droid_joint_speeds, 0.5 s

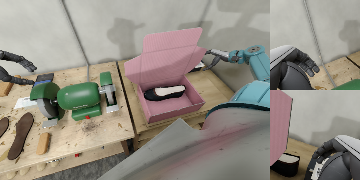R joints -19 58 47 56 107 -64 -36, 324 -693 143, 36 40 -85, 91 -37 21, 64, tips 15 7 124, 21 87 126, 4 86 125. L joints 63 38 -41 110 63 -71 46, 515 92 326, 2 -49 -87, -95 27 -17, 41, tips 15 -19 124, 21 -75 126, 4 -75 125. Torso joints 413. Base. Head -34 52. Camera 99 -43 583, 51 -35 -78, -56 -83 0

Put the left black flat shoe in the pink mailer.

[1.11, 0.23, -0.96, -0.89, 0.13, -0.16, -0.45, 0.33, 0.000, 0.000, 0.000, 0.000, 0.000, 0.000, 0.000, 0.000, 0.000, 0.01, 0.00, 0.00, 0.00, 0.00, -0.01, 0.00, 0.56, 0.000, 0.000, 0.000, 0.000, 0.000, 0.000, 0.000, 0.000, 0.000, -0.003, 0.000, 0.000, 0.000, 0.00, 0.00]
